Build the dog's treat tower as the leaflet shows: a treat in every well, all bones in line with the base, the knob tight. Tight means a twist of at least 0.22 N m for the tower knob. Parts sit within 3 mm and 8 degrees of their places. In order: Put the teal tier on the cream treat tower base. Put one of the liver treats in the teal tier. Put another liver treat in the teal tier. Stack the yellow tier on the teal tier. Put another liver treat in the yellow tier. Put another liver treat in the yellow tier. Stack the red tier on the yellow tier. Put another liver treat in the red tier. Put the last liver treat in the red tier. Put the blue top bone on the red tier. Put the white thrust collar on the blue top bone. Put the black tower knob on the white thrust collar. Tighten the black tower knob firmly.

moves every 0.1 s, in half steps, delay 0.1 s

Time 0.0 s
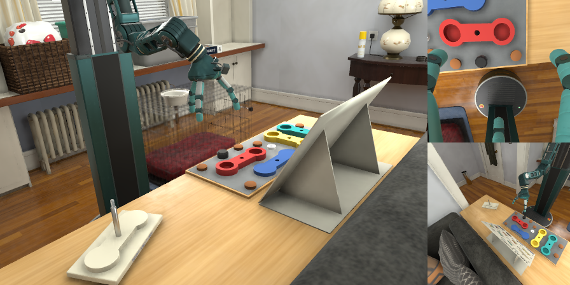C522 R493579499508599489402505479148t500416653i573542653m427542653e430529553

hold
R508496510492498497500t500506500i495497500m505497500
R522490523478496489500t500512500i490494500m510494500
R534484542465492482500t500511500i490494500m510494500
R547476558453488474500t500509500i491495500m509495500
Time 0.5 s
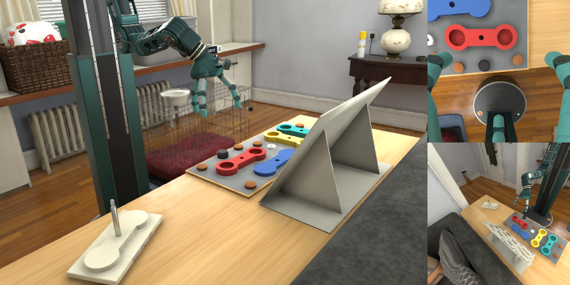C522 R497578502513597479403508476134t500425653i565538653m435538653e429531556

R557470572447486470500t500506500i491495500m509495500
R563466582444484469500t500505500i491495500m509495500
R568466589451480470500t500505500i491495500m509495500
R575468595464474476500t500507500i491495500m509495500
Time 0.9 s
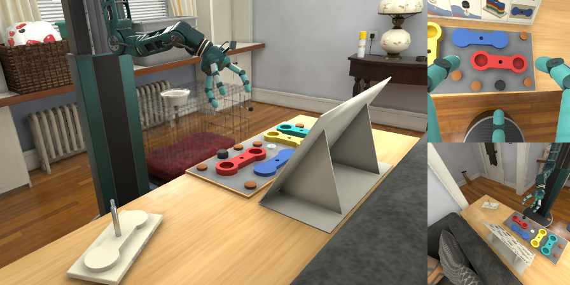C522 R510571517535577447409515461111t500433653i554531653m446531653e418534571

R581466594485474489500t500508500i490494500m510494500
R585464593503474503500t500508500i492495500m508495500
R586466590521478520500t500508500i496498500m504498500
R580470586537482537500t500508500i497498500m503498500
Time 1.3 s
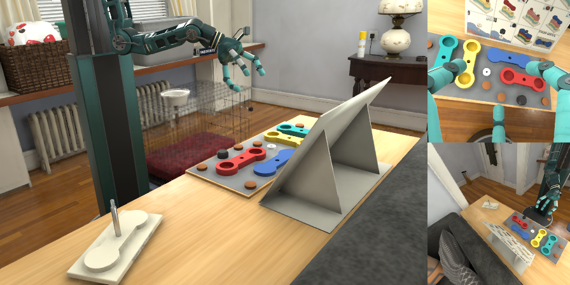C522 R528563537548571449419516444089t500443653i544525653m456525653e420534572

R572472577543486547500t500503500i499500500m501500500
R562476568545488553500t500506499i487493498m513493498
R549478558542490550500t500502500i499500500m501500500
R540478546540492544500t500507499i494496499m506496499
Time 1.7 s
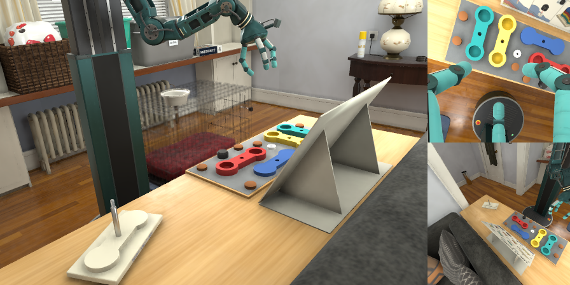C522 R542558553523595478420505440074t500450652i537521652m463521652e448526568

R528482536531494535500t500501500i505503500m495503500
R519484525523496525500
R509492516514498514500
hold
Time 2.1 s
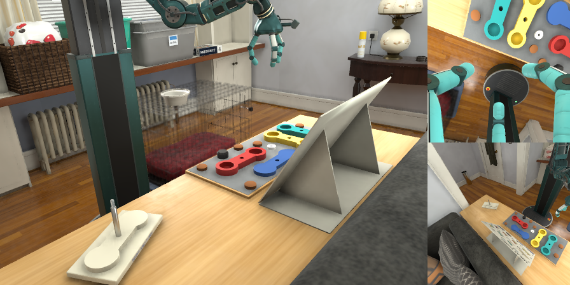C522 R547555561500600499422499437077t500452652i540523652m460523652e468513563

hold
hold
B500500494
R502500499 B500500479
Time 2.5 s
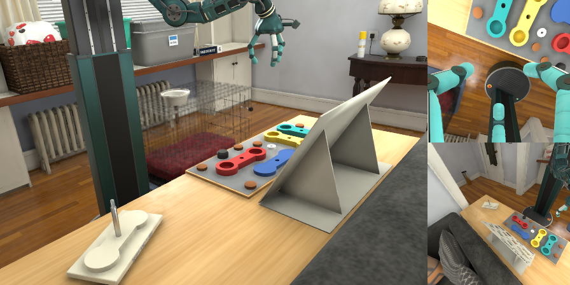C522 R547555561500600500422500437079t500452652i541524652m459524652e470511563

B500500461
R498498496 B500500450
B500500450
B500500461
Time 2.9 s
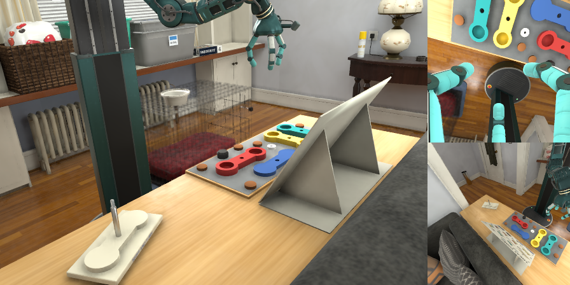C522 R543555545500600500416500446079t500452652i541524652m459524652e467511556

B500500480
B506500495
R504502505 B518500502
B533500501
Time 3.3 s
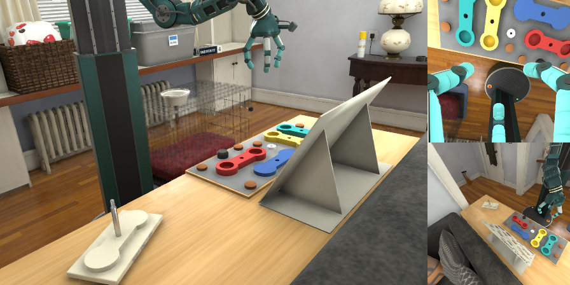C522 R540555536500600500413500451079t500452652i541524652m459524652e464511551

R505504491 B545500501
B554500500
B559500500
B561500499
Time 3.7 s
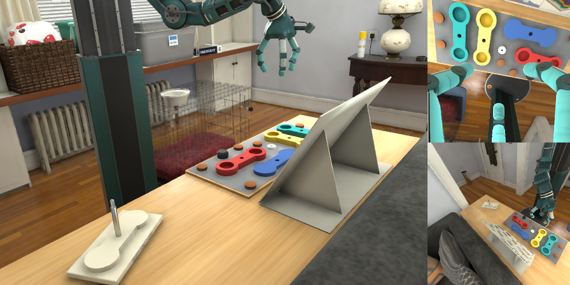C522 R551555518500600500413500451079t500452652i541524652m459524652e473511536

B557500499
B549500499
B538500500
B524500500
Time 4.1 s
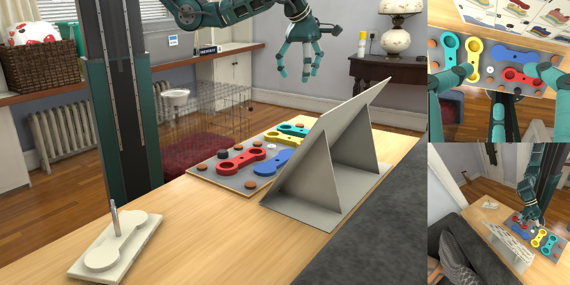C522 R562555498500600500413500451079t500452652i541524652m459524652e485511515

B510500502
B501500511
B499500527
R499498507 B499500545
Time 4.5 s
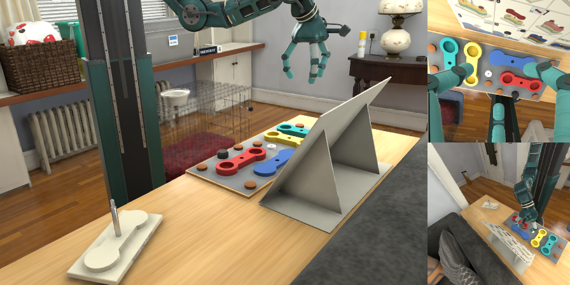C522 R565555497500600500414500449079t500452652i541524652m459524652e488511510

B500500558
R506504498 B500500565
R502502499500498500500 B500500566
R499498503 B500500561
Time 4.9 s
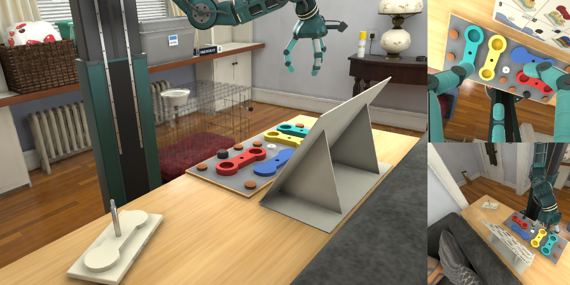C522 R571555522500600500424500435079t500452652i541524652m459524652e493511520

R497496503500500500500 B500500551
R498498501 B500500536
R500500496 B500500518
hold
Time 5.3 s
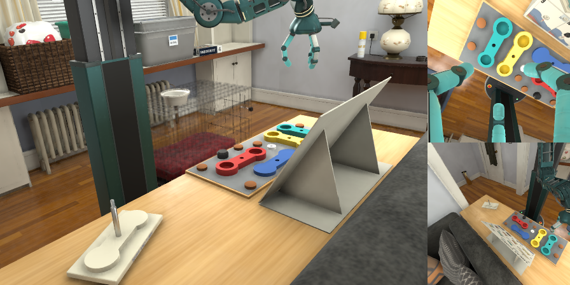C522 R573555543500600500434500425079t500452652i541524652m459524652e497511532

R501500493
R498500496
hold
hold
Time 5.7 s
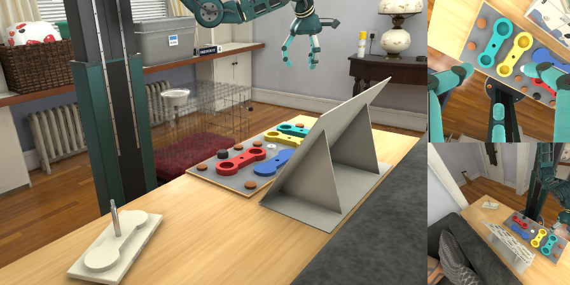C522 R573555542500600500434500425079t500452652i541524652m459524652e497511532

hold
hold
hold
R500504500
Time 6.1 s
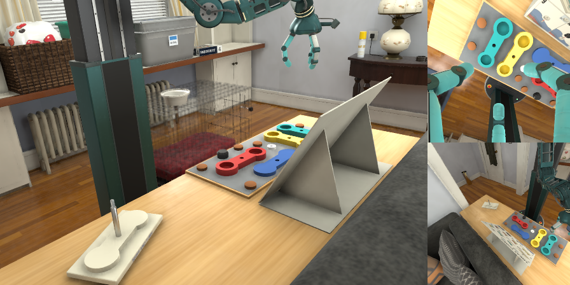C522 R573555542500600500434500425079t500452652i541524652m459524652e497511532

R500512500e500514500
R500524500e500528500
R500536500e500538500
R500546500e500542500
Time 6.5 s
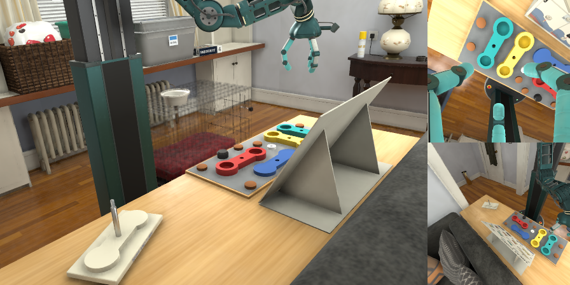C522 R573559542500600500434500425079t500452652i541524652m459524652e497514532

R500556500e498546501
R500552500e498546501
R500544500e500544500
R500540500e500544500
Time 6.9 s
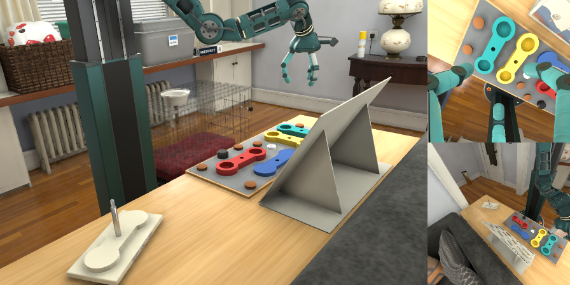C522 R573570542500600500434500425079t500452652i541524652m459524652e497524532

R500544500e500544500
R500542500e500544500
R499546498e500544500
R500544500e500544500
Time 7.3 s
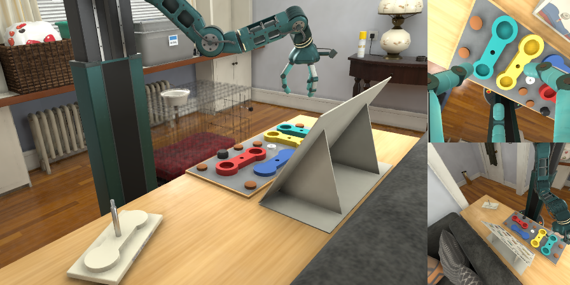C522 R573579543500600500434500425079t500452652i541524652m459524652e497533532

R500544500e500544500
R500542500e500544500
R500544500e500544500
R500542500e500544500
